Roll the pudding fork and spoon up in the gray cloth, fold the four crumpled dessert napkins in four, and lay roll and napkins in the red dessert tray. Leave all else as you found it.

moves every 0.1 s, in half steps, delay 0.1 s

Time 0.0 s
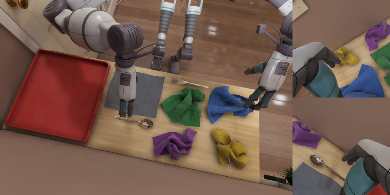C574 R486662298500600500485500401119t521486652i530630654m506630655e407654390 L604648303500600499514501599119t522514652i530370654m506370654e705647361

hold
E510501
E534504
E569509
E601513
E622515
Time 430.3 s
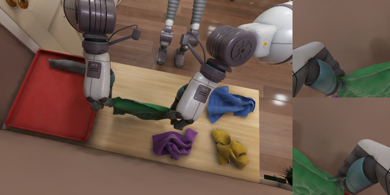C574 R470629283500598480483480404000t520550653i530562655m505559653e435645407 L522629272470595487523520595000t518448653i530437655m506437654e654585342

R500522506 L502522506
R501522508496500501500 L501522508496500499500
R501522508 L501522508e507508502
R502524510496500501500 L502524510496500501500e507508502
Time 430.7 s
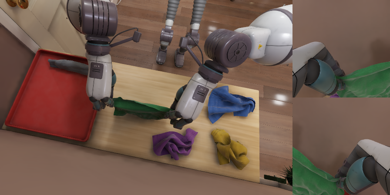C574 R471633284500597478483478404000t520550653i530562655m505559653e435648409 L522633274470594485523522595000t518448653i530437655m506437654e655588342

R502524510 L502524510
R504524511497500499500 L502526512496502501500
R503524514497500499500 L502524512
R502524516496500501500 L504524516496500501500
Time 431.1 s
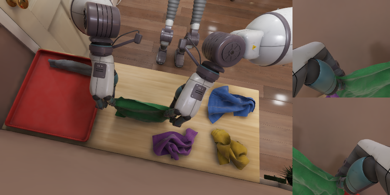C574 R471638287500597476483476404000t520550653i530562655m505559653e434651414 L523638276469594483524524594000t518448653i530437655m506437654e657590342

R503524520496500501500 L503522520496500501500
R504524522496500501500 L505524524496500499500
R506524523496500499500 L506524523496500499500
R505524526496500499500 L507526525496500501500e510514503
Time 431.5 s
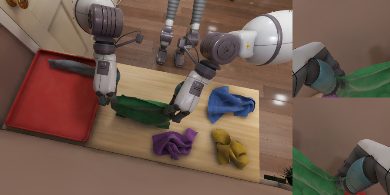C574 R472643290499596473483473405000t520550653i530562655m505559653e433654419 L524643280469593481523527593000t518448653i530437655m506437654e659594343

R506526528494500502500 L506526528496500501500e517514505
R507526531494500502500 L505526532496500501500e512516504
R507526531 L505526532494500502500
R505524532496500499500 L507526531494500502500
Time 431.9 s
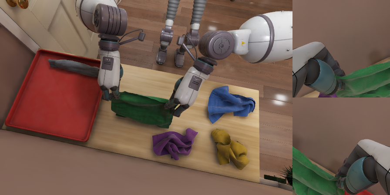C574 R473648296498595469483469406000t520550653i530562655m505559653e431658427 L525648285468592478523530593000t518448653i530437655m506437654e661598344

R505526532494500500500 L509526531494500500500
R508526533494500502500 L507526531496500499500
R507526531496500501500e488508543 L505524532496500501500
R507526530496500501500 L505524530494500502500
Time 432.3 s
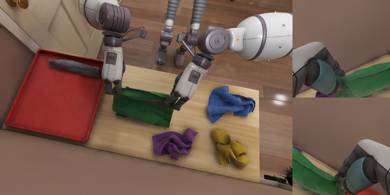C574 R475654303497594465483466408000t520550653i530562655m505559653e429662437 L526653292467591474522534591000t518448653i530437655m506437654e665604345

R505526530494500500500 L507526530494500502500e513520506
R507526531494500500500 L507526530494500500500e510520505
R505526532494500500500 L507528531494500500500e513522506
R507528531492500503500 L508530533492500503500e509528507
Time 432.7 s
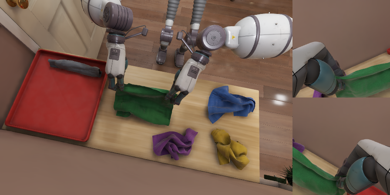C574 R476658309497592462483462409000t520550653i530562655m505559653e428663444 L527658298466589470522538590000t518448653i530437655m506437654e666607346

R508530533492500503500 L508530533492500503500
R509532535492500501500 L507530536492500501500
R507530538490500502500 L507528536490500502500
R507532538490500502500 L507532538490500502500
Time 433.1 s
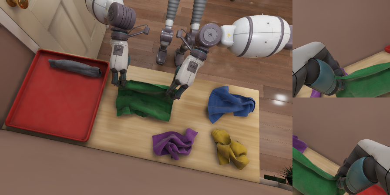C574 R477664315496590457484457411000t520550653i530562655m505559653e427666454 L529664304465587465521544587000t518448653i530437655m506437654e668613347

R507530538490500502500 L507532538491500503500e510534511
R507530536490500502500 L507530536491502503500e506530511
R506530534490500502500 L508528533490500502500e506530511
R505528532492500501500 L507530531492500501500e506534511
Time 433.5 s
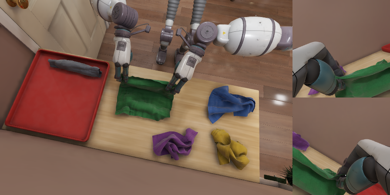C574 R479671323495586450485449415000t520550653i530562655m505559653e429670469 L530670312463583459521551584000t518448653i530438655m506437654e670622350

R507524530492500503500 L507526530492500503500e503530509
R506524528492500503500 L505526526492500503500e503526508
R505520524492500503500 L505518524492500503500
R505516519494500500500 L503516520494500500500
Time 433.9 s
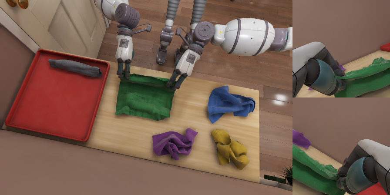C574 R480674328494584445485445418000t520550653i530562655m505559653e430672476 L531674317462581455520555581000t518448653i530438655m506437654e671626352

R503514514 L504514516
R501508508 L503508508
hold
hold
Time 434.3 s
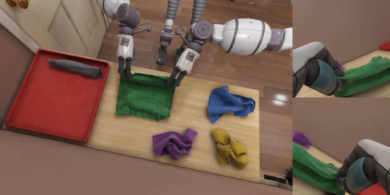C574 R480677331494582444485444419000t520550653i530562655m505559653e432674481 L532677320462580453520557580000t518448653i530438655m506437654e671629353

hold
R500500500498500501500
hold
hold
hold
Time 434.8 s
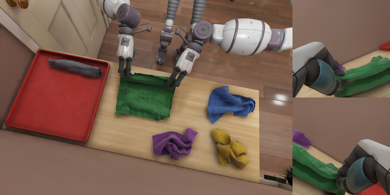C574 R480677331494582443485443419000t520550653i530562655m505559653e432674482 L532677320462580453520557580000t518448653i530438655m506437654e671629353

hold
hold
hold
L500500500498500501500
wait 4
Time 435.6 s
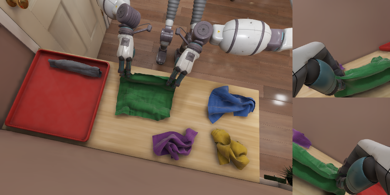C574 R480677331494582443486443419000t520550653i530562655m505559653e432674482 L532677320462579453520557580000t518448653i530438655m506437654e671630353

hold
hold
hold
hold
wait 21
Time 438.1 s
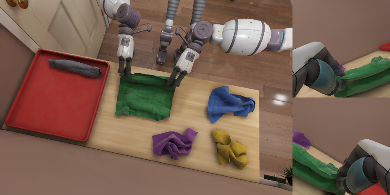C574 R480677331494582443485443419000t520550653i530562655m505559653e432674482 L532677320462579453520557580000t518448653i530438655m506437654e671630353

hold
hold
hold
hold
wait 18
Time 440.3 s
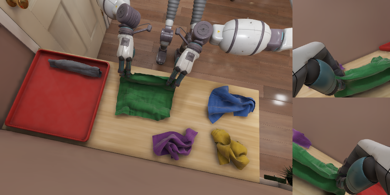C574 R480677331494582443486443419000t520550653i530562655m505559653e432674482 L532677320462579453520557580000t518448653i530438655m506437654e671630353

hold
hold
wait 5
R498496494504500499500 L499496496504500499500
R498490490508500499500e481480473 L497490492508500497500
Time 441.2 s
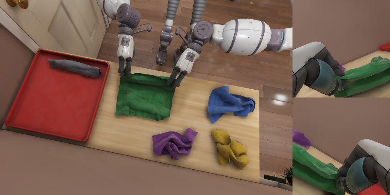C574 R480677331494582443486443419000t520550653i530562655m505559653e432674482 L532677320462579453520557580000t518448653i530438655m506437654e671630353

R497484486512500498500 L495484487512500498500
R496482484514500497500 L497484486514500497500
R498482484514500497500 L498482484514500497500
R498478482516500498500 L496480482513502495500e498462488
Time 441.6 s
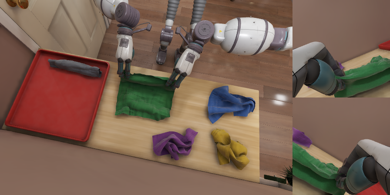C574 R480674328495586449485449415000t520550653i530562655m505559653e429670475 L531674318463583458521551584000t518448653i530438655m506437654e671626352

R498480482516500498500 L495480481515502494500e495460487
R495480481516500498500 L495480481516500496500e496462489
R494486479518500496500 L495486481518500496500
R494488477518500496500 L494488479516500496500
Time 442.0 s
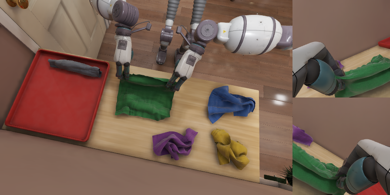C574 R479671325496591459484459410000t520550653i530562655m505559653e426666465 L530671314465588467522542588000t518448653i530438655m506437654e670619349

R495492474518500498500 L495492476518500496500
R494494472516500498500 L495494474518500496500
R495494468518500498500 L493494469518500496500e488468490
R493496464519500495500 L491494463518500496500e485466488
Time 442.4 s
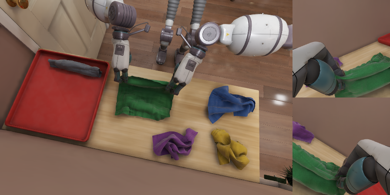C574 R478669321498595470483470406000t520550653i530562655m505559653e425664454 L529669310468592478523530592000t518448653i530438655m506437655e668614348

R492496460520500497500 L492496460519500495500
R491498458520500497500 L491496458519500495500
R491498459518500498500 L493496458519500495500
R491496458518500498500 L492496460518502496500e479474490
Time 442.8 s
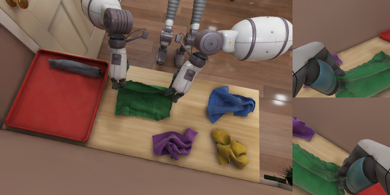C574 R477669313501599484483484403000t520550653i530562655m505559653e428662442 L528669303471595490524517596000t518448653i530437655m506437655e665608346

R493498462516500496500 L493498464518500496500e475476490
R492496467514500497500 L493498469516500496500e478480491
R495498474512500498500 L494498472512500498500
R497498480508500499500 L495496481508500499500
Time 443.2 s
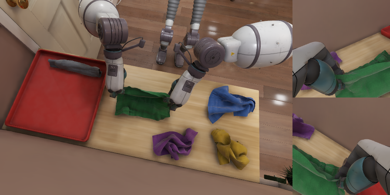C574 R475668306503600495482496402000t520551653i530562655m505559653e431660430 L526668296474596502525504597000t517448653i530437655m506437655e660604344

R498500490504500501500 L498498490504500499500
hold
hold
hold
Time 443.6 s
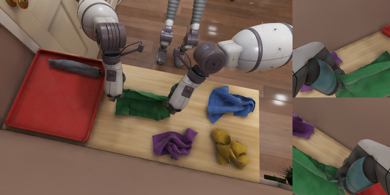C574 R475668304503600499483500402000t520551653i530562655m505560653e432659426 L526668293475597506525501597000t517447653i530437655m506437655e658603343

hold
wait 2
L500502500
hold
hold
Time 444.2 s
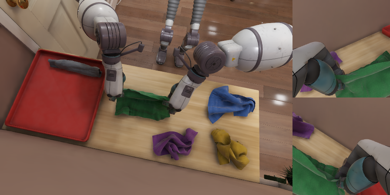C574 R475668304503600499483500402000t520551653i530562655m505560653e432659426 L526668293475597506525501597000t517448653i530437655m506437655e658603343

hold
hold
hold
hold
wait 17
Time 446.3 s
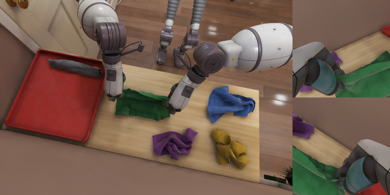C574 R475668304503600499482500402000t520551653i530562655m505560653e432659426 L526668293475597506525501597000t517447653i530438655m506436655e658603343

hold
R500504494504500499500 L500504494504500499500
R499508485508500499500 L500508489508498497500
R499512479512498498500 L498512484511498494500
R497514475514498497500 L498516482512498493500
R497518475516498496500 L497516480514498493500
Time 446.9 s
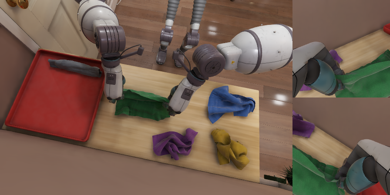C574 R475669302504600504483504402000t520551653i530562655m505560653e434659423 L526669292477597510524496597000t517447653i530438655m506436655e656603342

R499518475516498498500 L497516480516498492500
R497518475515498499500 L499516479516498492500e468492493
R500518477515498499500 L497518480514498493500
R499518479514498497500 L499518481512498493500
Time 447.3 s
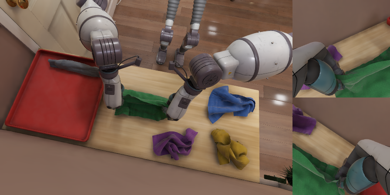C574 R474673297506599515485516402000t520551653i530562655m505560654e438657415 L526673288481596520522484596000t517447653i530438655m506436655e650602341

R499516479514498497500 L498518484513498495500
R498518482514500497500 L499518485513498495500
R498518484513500500500 L500518487513500495500
R499520485513500500500 L498520490512500498500
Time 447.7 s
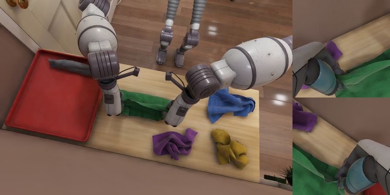C574 R474676294508597525486526404000t520551653i530562655m505560654e441656408 L526677285485595529520474595000t517447652i530438655m506436655e645603340

R499520485513500500500 L500520489512500498500
R500518487512500498500 L498520490512500498500
R502520489512500498500 L498518488512500498500
R500518489512500498500 L498518490512500498500
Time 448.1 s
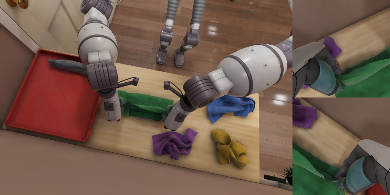C574 R474680291509594534486534407000t520551652i530562655m505560654e445654403 L526681283487592537520466592000t517447652i530437655m506436655e640606340

R498516490511500500500 L501518491510500498500
R499512492508500499500 L500514494508500497500
R500510494506500500500 L501510496506500498500e487500498
hold
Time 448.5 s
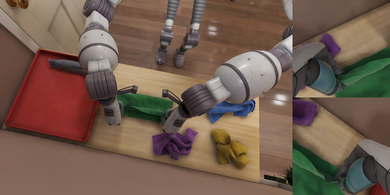C574 R474684289510591541487542410000t520551652i530562655m505560654e449653398 L526684282488589544519458589000t517447652i530437655m506436655e635609339

hold
hold
hold
hold
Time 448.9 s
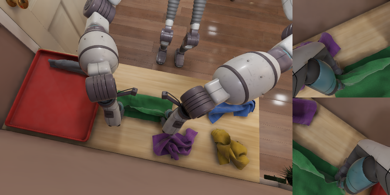C574 R474684289510590542487543411000t520551652i530562655m505560654e449653398 L525684282489589545519457588000t517447652i530437655m506436655e635608339

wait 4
Rt505529486i499478489m501492495 Lt508470486i498522490m501510494
Rt504513494i500495497m501503498 Lt506487494i499507496m500499498
Rt502492500i500511500m501517501 Lt504510499i499488499m500488499
Rt502482501i500518500m501516500 Lt504520501i499481500m500486499
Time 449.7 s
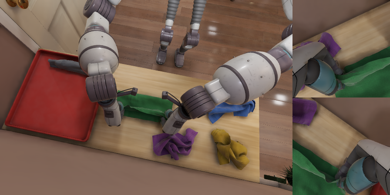C574 R474684289510590542487543411000t520552652i529563655m505561653e449653398 L526685282489589545519457588000t518446652i531437655m506435655e635608339

Rt502479502i500521500m501519501 Lt505523502i499479500m501484500
Rt501485502i500513500m500511501 Lm500490501
Rt500495501i500504500m500506501 Lt500505501i500496500m500496501
hold
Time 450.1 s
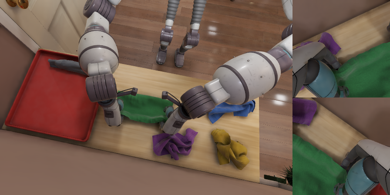C574 R474684289510590542487543411029t521533653i530584655m506582654e449653398 L526684282489589545519457589029t522467653i529417654m506418654e635608339

Rt500502500i500498500m500499500 Lt499498500
Li500501500
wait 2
R501500496 L501500496
R499498492 L499500492
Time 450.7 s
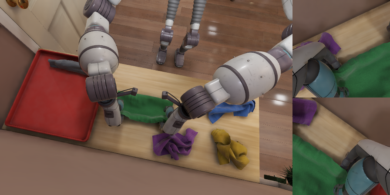C574 R474684289510590542487543411028t522534654i530582655m506582654e449653398 L526684282489589545519457589028t521466653i530418655m506418655e635608339

R497498486 L498498488
R496498484 L497498486
R498496484500498500500 L499496485
R499494485498498501500 L499496485
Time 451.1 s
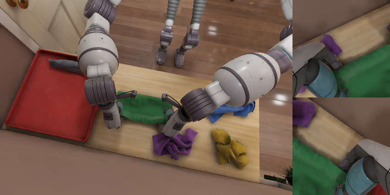C574 R473684287510590542487543411028t522534654i530582655m506582654e450652396 L525684279489589545519457588028t521466653i530418655m506418655e634609339

R498494488 L500494487
R497494492t500499500i500501500m500501500 L500494489t500501500i500499500m500499500
R496490495498500501500 L501490491496500501500
R497484497494500500500 L500484494494500502500t500502500i500498500m500498500
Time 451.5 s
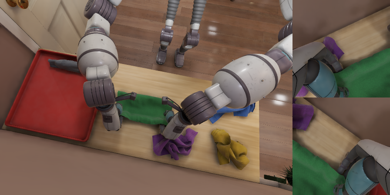C574 R473683284509591541487542410028t522533654i530582655m506583654e451651394 L525683277489589545519457588029t521467653i530417655m506417655e632608339

R495476498490500502500t500498500i500501500m500502500 L502478493490500502500i500499500
R496470499488500502500t500499500m500501500e480496516 L502472495488500502500i500499500
R494468502485500501500t500498500i500502500m500502500e477496519 L503468497486500503500t500501500i500499500m500499500e525476499
R494468502484500502500t500499500i500501500 L504466499484500504500t500501500m500499500e528474500
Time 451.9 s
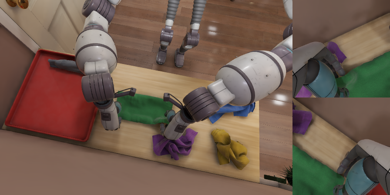C574 R472678284508593535487536407031t521532654i530584655m506584654e449650396 L526678275487591539520464591032t521468653i530416655m506416655e635606339

R494470502485500501500t500498500i500502500m500502500 L504466499484500504500t500502500i500498500m500498500e528476500
R497472503487500500500t500499500i500501500m500501500 L504472501486500503500i500499500e526482501
R495478504490498502500t500498500i500502500m500502500 L505474502491500503500i500499500
R493480505490496502500t500499500i500501500m500501500 L507470502491502503500t501501500i500499500m500499500
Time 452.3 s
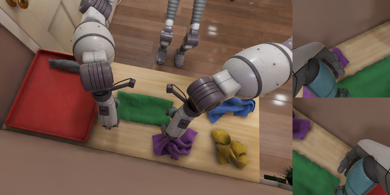C574 R471671284507597524487525404035t521530654i530586655m506586654e444650400 L526671275485595528520475595035t521470653i530414655m506414655e641601339

R497482510489492500500t500498500i500501500m500501500 L508472505490504502500t501501500
R497484514490488497500t500499500 L512472509490504502500t500502500i500499500m500499500
R495484517490484497500i500501500m500501500 L514472510490504502500i500499500
R495484517490480497500 L514470510490506502500i500499500m500499500
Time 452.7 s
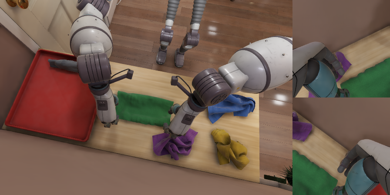C574 R470669286506598519493519402037t521529654i530586655m506587655e441651404 L528666275484596522523481596038t521471653i530413655m506413655e645599340

R499484520490478497500t500499500i500501500 L515472512490508502500t500501500
R497486522492476495500 L516472513491508503500i500499500m500499499e534482507
R497486522492474495500i500501500m500501500 L516474515492508503500
R497486522492472495500 L516472515492508501500t500501500i500499500m500499500
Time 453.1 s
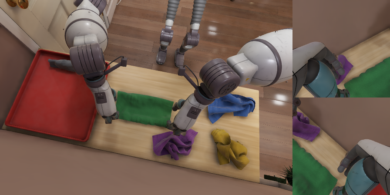C574 R469665289506599513509512401038t521528654i530587655m506588655e437652409 L531661278484597516528489595039t521472653i530412655m506412654e652596341

R498488524492474496500t500499500i500501500m500501500 L516474515492510501500
R497488522492474496500 L516476513492510501500t500501500i500499500m500499500
R499490522492474496500t500498500i500501500m500501500 L516478513494508500500
R499490520493476494500t500499500 L515478512494508500500t500501500i500499500m500499500
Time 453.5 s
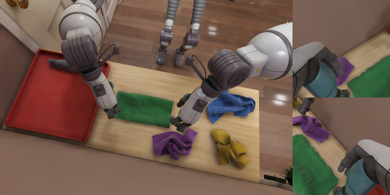C574 R469662294506600507530505405040t521528654i530589655m506589655e433652415 L535655281484598511534495594041t521473653i530411655m506411654e660593343

R500492517494480496500t500498500i500501500m500501500 L513482512494506502500
R499492515494482496500t500499500 L510484511494506502500t500502500i500499500m500499500
R498494513497484497500i500501500m500501500 L509488507496504499500
R498496511497488499500 L507490506497504499500
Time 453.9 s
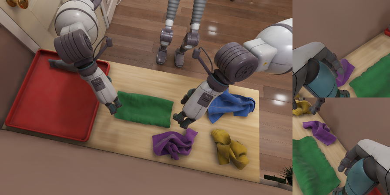C574 R469661297507600504542501409043t521526653i530589655m506590655e432653418 L537652283484598507538499593043t521474653i530410655m506410654e663592344

L503494503
hold
hold
hold
